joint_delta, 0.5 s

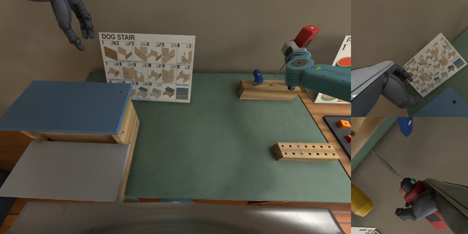R joints 84 52 -100 74 -20 -52 28, 694 -510 1057, 47 -89 0, 89 47 -1, 0, tips 26 22 126, 20 40 105, 5 34 94. L joints 89 49 -49 115 66 -104 52, 496 239 1182, 1 0 -100, -100 0 -1, 40, tips 15 -19 124, 21 -74 125, 4 -75 125. Torso joints 328. Base. Camera 132 1 1372, 56 1 -83, 2 -100 0

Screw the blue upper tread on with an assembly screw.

R594539513567607505375500t501506500i499491493m500492483 L499501500501500501500500t500500500i500500500m500500500 B500500500
